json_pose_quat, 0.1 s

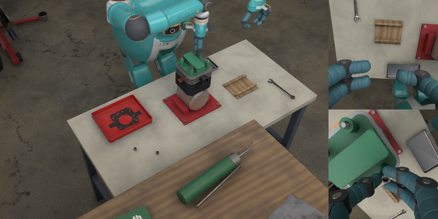R 367 -9 301, 0 -1 -100, -83 56 -1, 1, tips 0 -10 145, 12 7 146, -12 9 146. L 423 248 351, 1 0 -100, -1 -100 0, 32, tips 0 25 129, 12 -24 130, -12 -24 130. Base. Camera 1367 -857 1374, -55 37 -75, 56 83 -1
{"right": {"position": [0.367, -0.009, 0.301], "rotation": [0.000, -0.470, 0.883, -0.005], "gripper": 0.001, "thumb": [0.000, -0.010, 0.145], "index": [0.012, 0.007, 0.146], "middle": [-0.012, 0.009, 0.146]}, "left": {"position": [0.423, 0.248, 0.351], "rotation": [0.001, 1.000, -0.006, 0.004], "gripper": 0.032, "thumb": [0.000, 0.025, 0.129], "index": [0.012, -0.024, 0.130], "middle": [-0.012, -0.024, 0.130]}, "base": [0.000, 0.000, 0.000]}

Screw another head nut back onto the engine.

{"right": {"position": [0.366, -0.010, 0.302], "rotation": [0.003, -0.242, 0.970, -0.004], "gripper": 0.000, "thumb": [0.000, -0.002, 0.142], "index": [0.012, 0.002, 0.144], "middle": [-0.012, 0.003, 0.144]}, "left": {"thumb": [0.000, 0.026, 0.130]}}
